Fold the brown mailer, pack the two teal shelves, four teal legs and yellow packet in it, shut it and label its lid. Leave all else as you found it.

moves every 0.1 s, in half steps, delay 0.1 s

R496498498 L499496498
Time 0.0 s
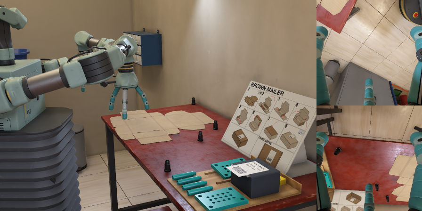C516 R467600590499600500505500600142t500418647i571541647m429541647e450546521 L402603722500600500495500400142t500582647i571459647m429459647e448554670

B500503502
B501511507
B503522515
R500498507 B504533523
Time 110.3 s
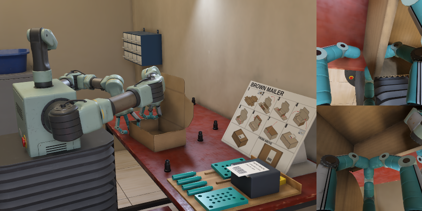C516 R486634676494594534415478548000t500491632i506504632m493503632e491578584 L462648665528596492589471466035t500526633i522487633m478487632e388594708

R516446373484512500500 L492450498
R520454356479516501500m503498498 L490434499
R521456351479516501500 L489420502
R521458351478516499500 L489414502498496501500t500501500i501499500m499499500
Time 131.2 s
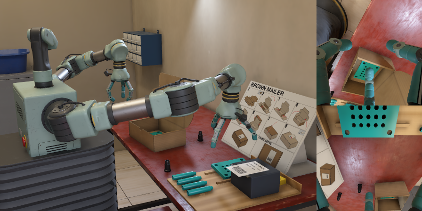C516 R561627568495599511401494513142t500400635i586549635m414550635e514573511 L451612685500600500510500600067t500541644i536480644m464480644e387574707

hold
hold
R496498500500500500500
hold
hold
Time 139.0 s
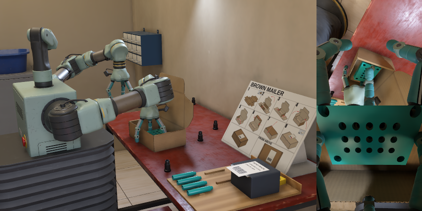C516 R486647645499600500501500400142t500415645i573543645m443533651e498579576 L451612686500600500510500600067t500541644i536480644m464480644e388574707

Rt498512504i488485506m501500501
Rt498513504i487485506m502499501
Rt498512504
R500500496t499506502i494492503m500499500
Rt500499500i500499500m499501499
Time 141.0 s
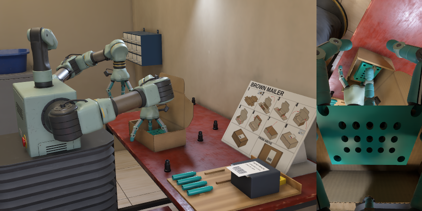C516 R486648645499600500501500400142t500407640i580547640m420546640e498579576 L451612686500600500510500600067t500541644i536480644m464480644e388574707

R499434498t500505503i493496504m505497503
R499420498t500505503i496497503m503498502
R500412496t500504503
R499418487t500503502i498499502m506496505
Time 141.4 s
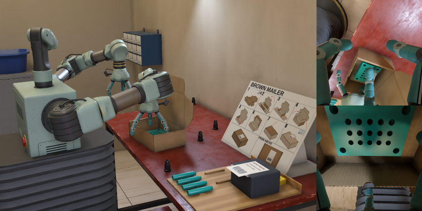C516 R486637645499600500501500400142t500411642i576544643m423544642e497570575 L451612686500600500510500600067t500541644i536480644m464480644e388574707

R499432470i497499503
R501450451t500509503i496498502m508495504
R504468435i495497502m504498502
R510480422t500509502i494496501m504498500
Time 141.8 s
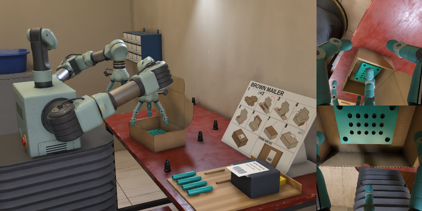C516 R486626640499600500501500400142t500417645i573542646m430540646e499563569 L451612686500600500510500600067t500541644i536480644m464480644e388574707

R519486414t500506501i496498501m504498500
R533488406t500505500i495497500m504498500
R546490401t500502500i495497500m504498500
R556490398t500508500i490495500m504498500
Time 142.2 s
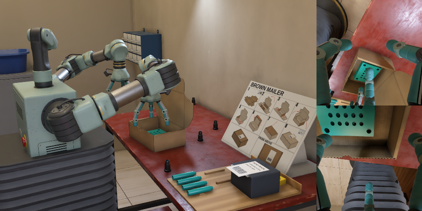C516 R490624626499600500501500400135t500426647i566538647m435538647e505561555 L451612686500600500510500600067t500541644i536480644m464480644e388574707

R559490396i496498500m504498500
R558490397500502500500t500509500i496498500m509495500
R553492401500508500500i496497500m504498500
R546492405500518500500t500506500i491495500m509495500
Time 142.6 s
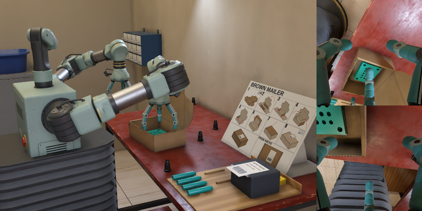C516 R499622611499600500501500400121t500434647i560535647m440535647e509560541 L451612686500600500510500600067t500541644i536480644m464480644e388574707

R539492412498530501500t500505500i496497500m504498500
R530492417498544501500t500506500i496498500m509495500
R523492424497554499500t500506500i496498500m504498500
R517492430499564498500t500506500i491495500m508495500e505516437
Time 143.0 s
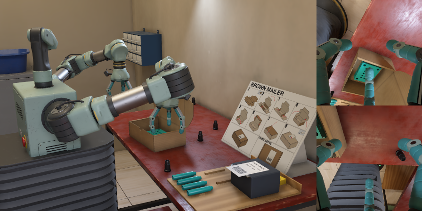C516 R506621596499600500486500401106t500441647i554531647m447531647e511561525 L451612686500600500510500600067t500541644i536480644m464480644e387574707

R513492432499566498500t500506500i496497500m504497500e501514439
R512492433500568500500t500506500i491495500m504497500
R512492433498568501500t500506500i496497500m504498500
R512492433498570501500t500506500i491495500m504498500
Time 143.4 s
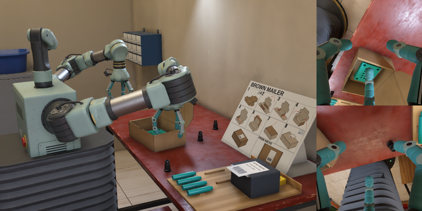C516 R509620583500600500446500416088t500449647i545526647m454526647e511563511 L451612686500600500510500600067t500541644i536480644m464480644e388575707

R514492434500570500500i496498500m504498500
R513492432500568500500t500504500i496498500m509494500
R513492432500568500500t500505500i496498500m504497500
R512492433499568498500t500510500i491495500m510494500
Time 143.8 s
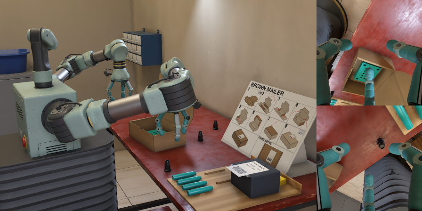C516 R512619571499600500417500445075t500455647i540523647m461523647e510565499 L451612686500600500510500600067t500541644i536480644m464480644e388574707

R513492435499568498500t500505500i496497500m505498500
R512492433499568498500t500505500i491495500m510495500
R512492433500568500500t500506500i495497500m505497500
R514504434500564500500m505497500
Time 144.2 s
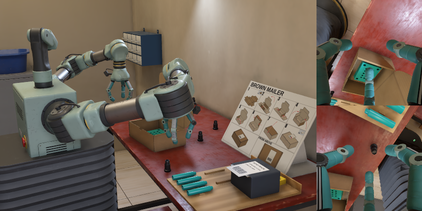C516 R514618562500600500403500478061t500461647i534519647m467519647e507566491 L451612685500600500510500600067t500541644i536480644m464480644e388574707

R516526437500554500500t500506500i495497500m504497500
R516550444498538501500t500502499i497498499m504498499
R515566454t500506498i492495497m508495497
R512560470500508500500t500502499i498499499m502499499
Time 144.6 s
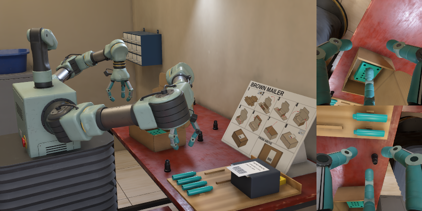C516 R517623550500600500401500513046t500468646i527516646m474515646e504572480 L451612685500600500510500600067t500541644i536480644m464480644e388575707

R507538484t500505499i494497499m506497499
Rt500498501i503502501m498501501
Rt500502500i498499500m502499500
Rt500498501i503502501m496502501
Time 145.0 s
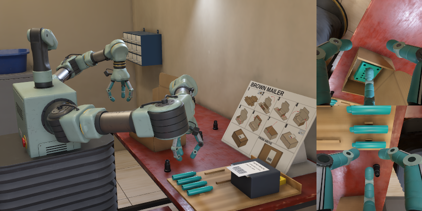C516 R518630547500600500401500515039t500471646i524514645m478513646e503575478 L451612685500600500510500600067t500541644i536480644m464480644e388574707

Ri502501501
hold
hold
hold
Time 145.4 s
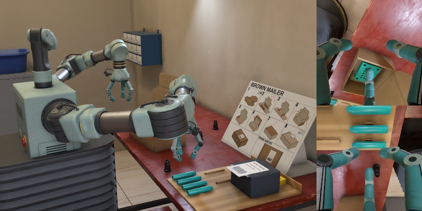C516 R518630547500600500401500515043t500470646i526515646m474515646e503575478 L451612685500600500510500600067t500541644i536480644m464480644e388574707

R498496501
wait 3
R499508498
R499520498
R499540498
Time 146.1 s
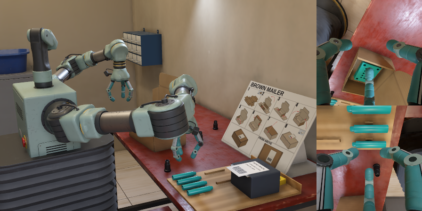C516 R518630547500600500401500515043t500470646i526515646m474515646e504575478 L451612685500600500510500600067t500541644i536480644m464480644e388574707

R499554498
R497560499500498500500
R497556499
R497546499
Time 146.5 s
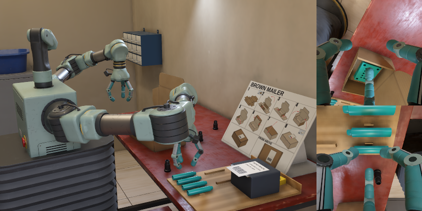C516 R518640547500600500401500514043t500470646i526515646m474515646e504581478 L451612685500600500510500600067t500541644i536480644m464480644e388575707

R497538499
R499528498
R499518498
R499510498
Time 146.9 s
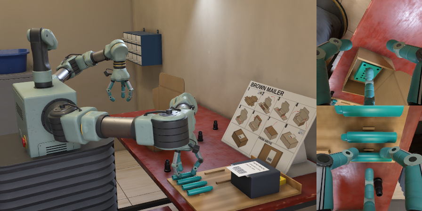C516 R518646547500600500401500514043t500470646i526515646m474515646e505583478 L451612685500600500510500600067t500541644i536480644m464480644e388574707

hold
hold
hold
Rt500508500i493496500m507496500
Rt500511500i490494500m510494500
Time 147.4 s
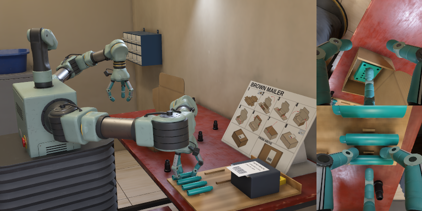C516 R518648547500600500401500514043t500471646i526515646m474515646e505584478 L451612685500600500510500600067t500541644i536480644m464480644e388574707

Rt500512500i490494500m510494500
Rt500503500i497499500m502499500
Rt500505498i494497497m505497497
Rt500508495i490495494m510494494
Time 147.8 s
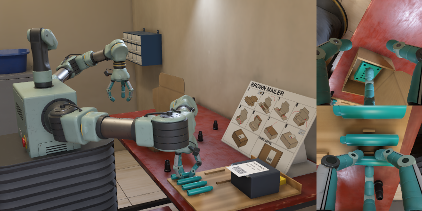C516 R519647547500600500401500514026t500479647i518510647m482511647e505584478 L451612685500600500510500600067t500541644i536480644m464480644e388574707

Rt500511495i488493493m513492493
Rt500506497i494497497m508495496
R498494501t500506498i494499498m509494496
R498488501t500502500i499503501m504496498
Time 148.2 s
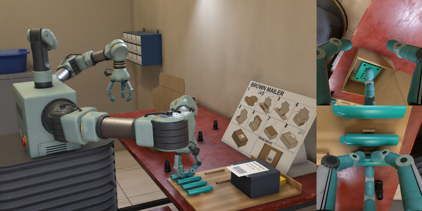C516 R519647547500600500401500514017t500483645i513504643m484510645e505584478 L451612685500600500510500600067t500541644i536480644m464480644e388574707

R498476501
R497462499
R497446499t500502500i497501500m504497499
R497430499t500503499i497499499m504498499
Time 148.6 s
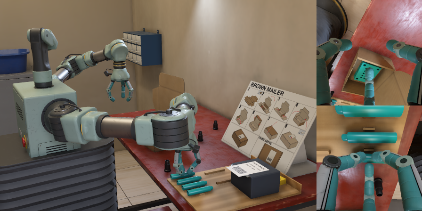C516 R518644547500600500401500514013t500485645i512507644m488507644e504582478 L451612685500600500510500600067t500541644i536480644m464480644e388574707

R500420500t500499502i502501503m497502503e498456508
R500412500t500498501i502501502m497502502
R500420500t500502499i497498499m503499499
R497446499t500501500i499500500m501500500
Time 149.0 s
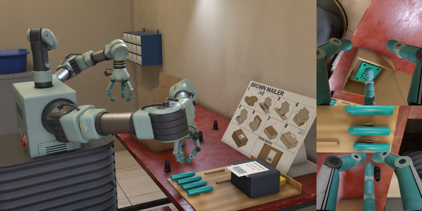C516 R519630547500600500401500514014t500485646i513507646m487507645e503574478 L451612685500600500510500600067t500541644i536480644m464480644e388574707

Rt500504499i495497498m505497498
Rt500507498i492495496m508495496
Rt500499501i501500501m499500501
Rt500498501i501500501m499501501
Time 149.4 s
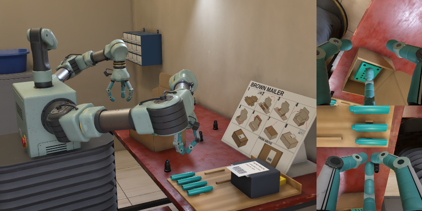C516 R518626547500600500401500514004t500489644i508505644m492505643e503573478 L451612685500600500510500600067t500541644i536480644m464480644e388574707

R497502499i503502502m497502502
R497508499t500495501i505503502m495503502
R496518498500502500500t500494501i507504502m493504502
R495526496t500493501i507505502m493504502
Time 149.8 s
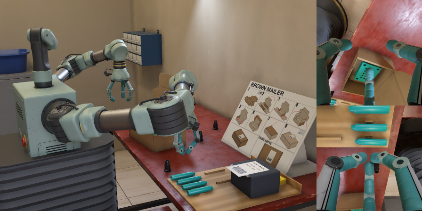C516 R518626547500600500401500514008t500487646i510505645m490506645e503573478 L451612685500600500510500600067t500541644i536480644m464480644e388574707

R495532496t500494501i507504501m493504501
R496536498500502500500
R496536498t500494500i506503500m494503500
R496538498500504500500t500496500i504502500m497502500
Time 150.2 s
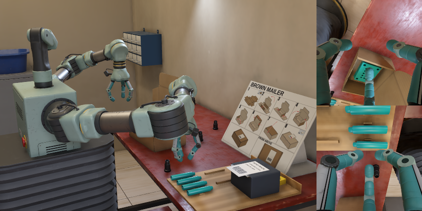C516 R518632547500600500401500515026t500479647i518510647m482511647e503576478 L451612685500600500510500600067t500541644i536480644m464480644e388574707

R495536496t500493500i506504500m494503500
R494538497t500496500i504502500m497502500
R496538498502502499500t500496500i504503500m496502500
R496538498
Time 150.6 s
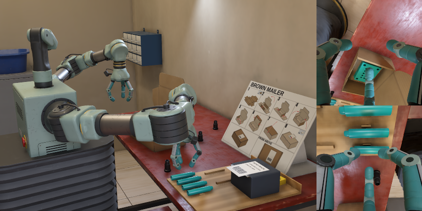C516 R517639546500600500401500517040t500472647i524514647m476514647e504580477 L451612685500600500510500600067t500541644i536480644m464480644e388574707

R499538498m498501500
R497534499i501500500
R497528499
R497518499
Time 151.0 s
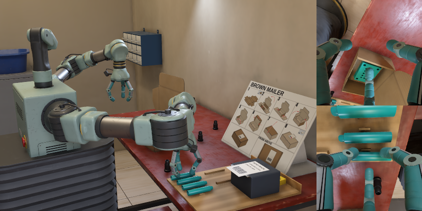C516 R517646546500600500401500517044t500470647i526515647m474515647e504584477 L451612685500600500510500600067t500541644i536480644m464480644e388574707

hold
R499502498
hold
Rt500506500i495497500m505498500
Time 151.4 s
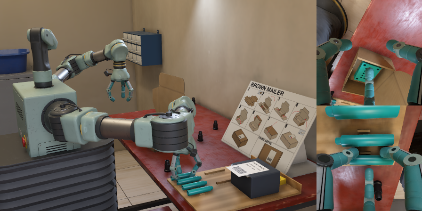C516 R517648546500600500401500517044t500470647i526515647m474515647e504584477 L451612685500600500510500600067t500541644i536480644m464480644e388574707

Rt500513500i489494500m511494500
Rt500513500i489494500
Rt500503499i494497499m506497499
Rt500503498i495497497m504497497
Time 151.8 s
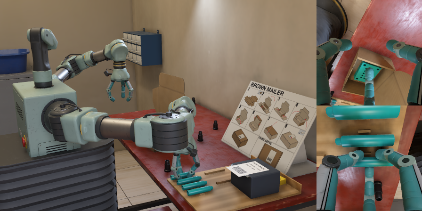C516 R517648546500600500401500517024t500481647i518510647m482511647e504584477 L451612685500600500510500600067t500541644i536480644m464480644e388574707

Rt500506496i492496495m509494494
R497496499i492497496
R497490499t500507498m510494496
R497480499t500506498i495501499
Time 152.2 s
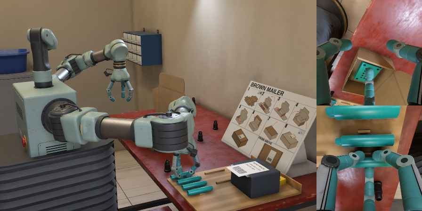C516 R517648546500600500401500517020t500483645i514506644m482511646e504584477 L451612685500600500510500600067t500541644i536480644m464480644e388574707

R498466501
R500452500m510492495
R500438500i495501499
R499426498
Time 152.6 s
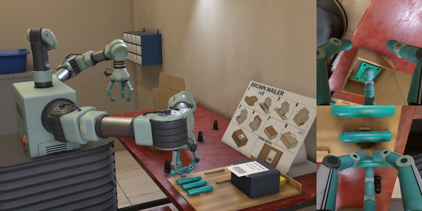C516 R517641546500600501401500517020t500483645i514507645m482511646e504581477 L451612685500600500510500600067t500541644i536480644m464480644e388574707

R497416499
R497414499
R497428499i495502498m510491494
R497450499
